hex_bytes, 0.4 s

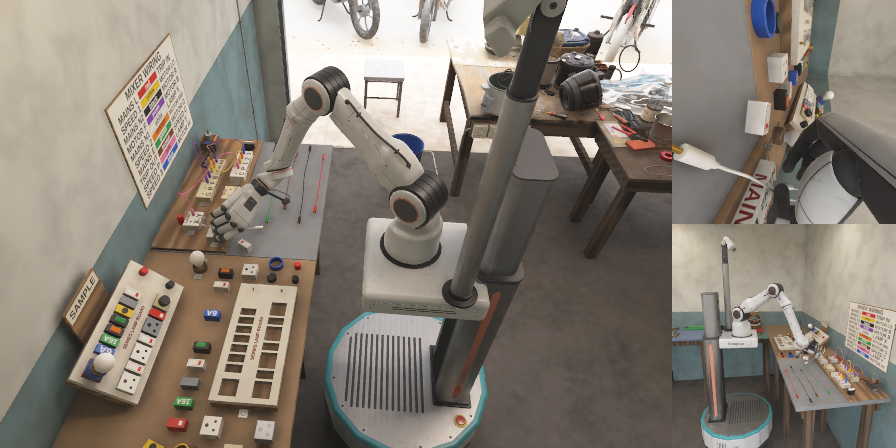R -402 1078 1052, -83 56 3, -7 -5 -100, 7, tips 25 46 155, 25 88 157, 9 61 103, -14 58 89, -31 56 80. Base. Camera 1132, 0 71 71, 100 0 0

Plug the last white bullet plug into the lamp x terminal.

8437B96836E6CB070DF1E7FB80F7F98057EF7F97FE7F67F480180182A8057FD828800800800
